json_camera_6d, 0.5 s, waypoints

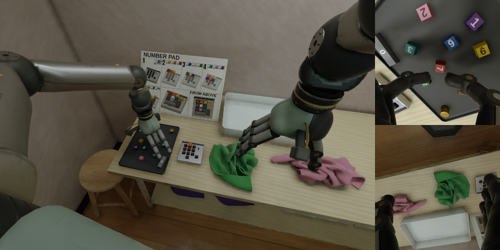R 193 63 383, 0 68 74, -93 -26 24, 126, tips 0 -75 145, 23 74 147, 0 74 147, -23 74 147. L -148 75 772, 7 75 66, -59 -50 63, 18, tips 0 19 129, 23 -99 132, 0 -17 131, -23 -102 129. Base. Camera 1455, 0 -68 -74
{"right": {"position": [0.193, 0.063, 0.383], "rotation": [-0.355, 0.688, -0.633, -0.935, -0.260, 0.241], "gripper": 0.126, "thumb": [0.000, -0.075, 0.145], "index": [0.023, 0.074, 0.147], "middle": [0.000, 0.074, 0.147], "ring": [-0.023, 0.074, 0.147]}, "left": {"position": [-0.148, 0.075, 0.772], "rotation": [-0.801, 0.440, -0.406, -0.594, -0.500, 0.630], "gripper": 0.018, "thumb": [0.000, 0.019, 0.129], "index": [0.023, -0.099, 0.132], "middle": [0.000, -0.017, 0.131], "ring": [-0.023, -0.102, 0.129]}, "base": [0.000, 0.000, 0.000]}

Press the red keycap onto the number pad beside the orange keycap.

{"right": {"position": [0.193, 0.063, 0.383], "rotation": [-0.355, 0.688, -0.633, -0.935, -0.260, 0.241], "gripper": 0.126, "thumb": [0.000, -0.075, 0.145], "index": [0.023, 0.074, 0.147], "middle": [0.000, 0.074, 0.147], "ring": [-0.023, 0.074, 0.147]}, "left": {"position": [-0.148, 0.090, 0.789], "rotation": [-0.795, 0.445, -0.411, -0.601, -0.495, 0.628], "gripper": 0.018, "thumb": [0.000, 0.019, 0.128], "index": [0.023, -0.103, 0.128], "middle": [0.000, -0.017, 0.131], "ring": [-0.023, -0.102, 0.129]}, "base": [0.000, 0.000, 0.000]}
